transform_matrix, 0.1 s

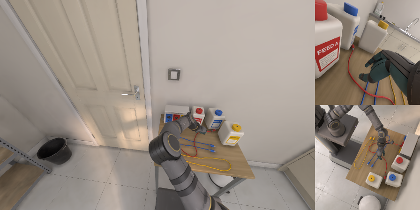R 532 -70 73, 32 -7 -94, -15 -99 2, 14, tips 13 21 104, 13 59 105, 5 37 62. Base. Camera 25 170 699, 78 10 -62, 13 -99 0
matrix: 0.934 -0.153 0.323 0.532 -0.138 -0.988 -0.068 -0.070 0.330 0.019 -0.944 0.073; gripper: 0.014; thumb: 0.013 0.021 0.104; index: 0.013 0.059 0.105; middle: 0.005 0.037 0.062
base: 0.000 0.000 0.000

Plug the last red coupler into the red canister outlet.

matrix: 0.913 -0.238 0.331 0.527 -0.225 -0.971 -0.079 -0.069 0.341 -0.003 -0.940 0.052
